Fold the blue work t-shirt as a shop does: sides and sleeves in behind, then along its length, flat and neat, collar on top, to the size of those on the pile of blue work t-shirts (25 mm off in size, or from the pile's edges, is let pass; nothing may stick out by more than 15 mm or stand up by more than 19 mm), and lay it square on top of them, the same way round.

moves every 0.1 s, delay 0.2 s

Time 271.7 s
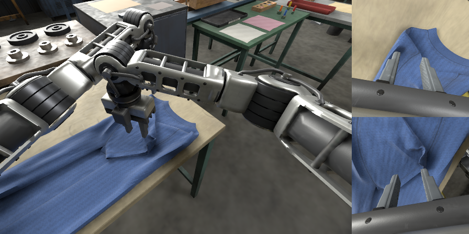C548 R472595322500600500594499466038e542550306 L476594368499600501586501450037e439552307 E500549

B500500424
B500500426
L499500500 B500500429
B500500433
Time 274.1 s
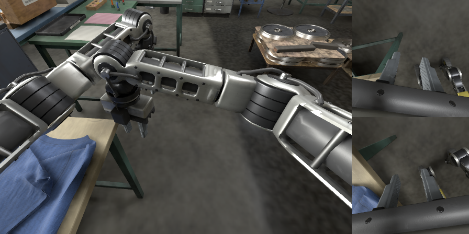C548 R472595322501600499594499466038e541550305 L475595368499600501586501450037e439552306 E500549

B438500500
B440500500
B445500500
B453500500
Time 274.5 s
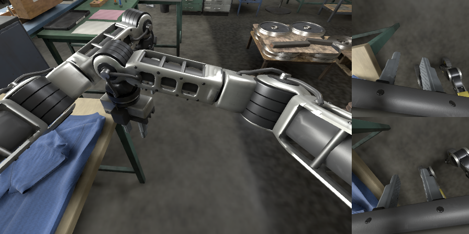C548 R472595322501600500594499466038e541550306 L475594368499600502586501450037e439552307 E500549

B463500500
B475500500
B488500500
B498500502
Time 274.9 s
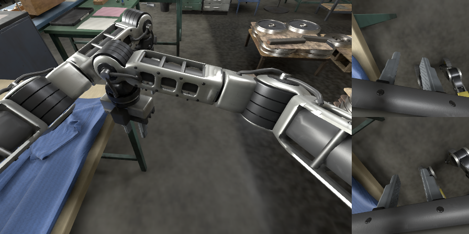C548 R472595322501600500594499466038e541550306 L475594369499600502586501450037e439552307 E500549

B501500508
B501500517
B500500525
L499499500 B499500533
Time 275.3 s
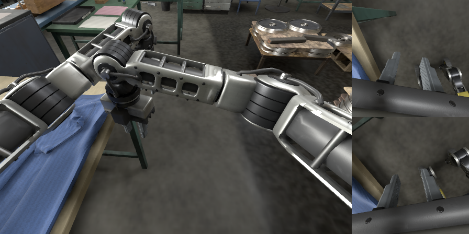C548 R472595322501600500594499466038e541550306 L475595368499600501586501450037e438552306 E500549

R499500500 L499500500 B499500540
B500500547
L499500499 B500500554
B500500560
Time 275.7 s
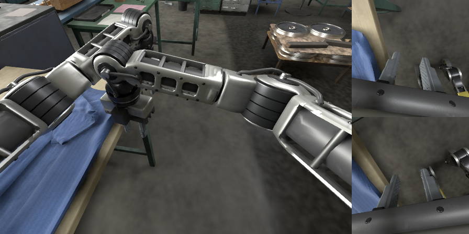C548 R472595322501600500594499466038e541550306 L475594368499600502586501450037e438552307 E500549

L499500500 B500500565
B500500570
B500500574
R499500499 B500500577
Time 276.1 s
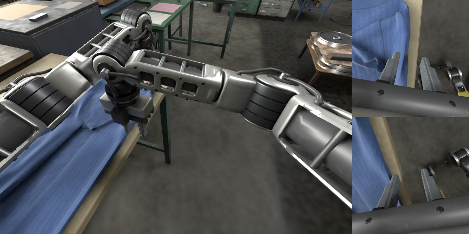C548 R472595322501600500594499466038e541550306 L474594368499600502586501450037e438552307 E500549

B500500579
B500500581
B500500581
B500500581
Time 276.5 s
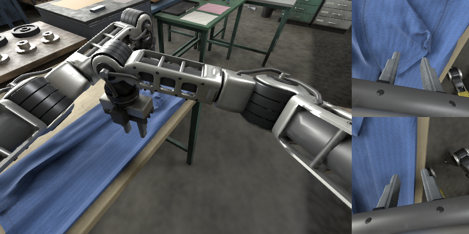C548 R471595322501600500594499466038e541550306 L474594368499600502586501450037e438552307 E500549

B500500579
B500500577
B500500575
B500500572
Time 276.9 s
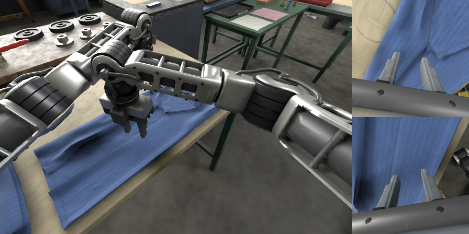C548 R471595322501600500594499466038e541550306 L474594368500600502586501450037e438552307 E500549

B500500567
B500500561
B500500556
R501500500 B500500550
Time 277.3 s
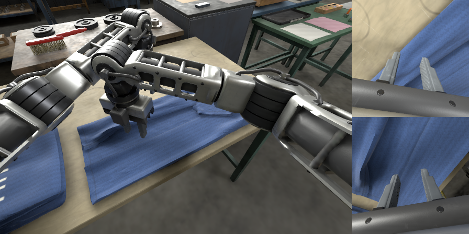C548 R471595322501600500594499466038e541550306 L474594368500600502586501450037e438552307 E500549

B500500543
L501500500 B500500535
B500500527
B500500520
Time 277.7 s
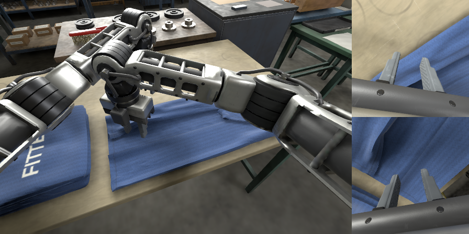C548 R472595322501600500594499466038e541550306 L474594368500600502586501450037e438552307 E500549

R501500501 L501500500 B500500512
hold
L501500500
hold
